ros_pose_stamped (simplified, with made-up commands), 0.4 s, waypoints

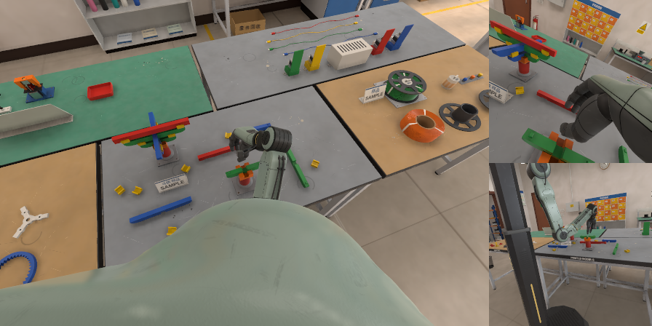R 540 117 163, -10 24 -97, 86 51 4, 34, tips 19 29 148, 31 83 150, 8 82 150, -14 48 80. Base. Head 10 60. Camera 96 12 869, 49 9 -87, 17 -98 0
pose: {position: {x: 0.5402, y: 0.1173, z: 0.1631}, orientation: {x: -0.487, y: -0.863, z: -0.080, w: 0.104}}
gripper: {position: 0.0342}
thumb: {thumb_x: 0.0191, thumb_y: 0.0292, thumb_z: 0.1484}
index: {index_x: 0.0306, index_y: 0.0827, index_z: 0.1499}
middle: {middle_x: 0.0079, middle_y: 0.0824, middle_z: 0.1501}
ring: {ring_x: -0.0135, ring_y: 0.0482, ring_z: 0.0796}
base: {forward: 0.0000, left: 0.0000, turn_left: 0.000}
head: {pan: 0.174, tilt: 1.045}

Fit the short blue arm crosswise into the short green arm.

pose: {position: {x: 0.6903, y: 0.1117, z: 0.1041}, orientation: {x: -0.506, y: -0.853, z: -0.072, w: 0.107}}
gripper: {position: 0.0339}
thumb: {thumb_x: 0.0193, thumb_y: 0.0291, thumb_z: 0.1484}
index: {index_x: 0.0306, index_y: 0.0828, index_z: 0.1499}
middle: {middle_x: 0.0079, middle_y: 0.0818, middle_z: 0.1498}
ring: {ring_x: -0.0136, ring_y: 0.0485, ring_z: 0.0789}
base: {forward: 0.0001, left: 0.0000, turn_left: 0.000}
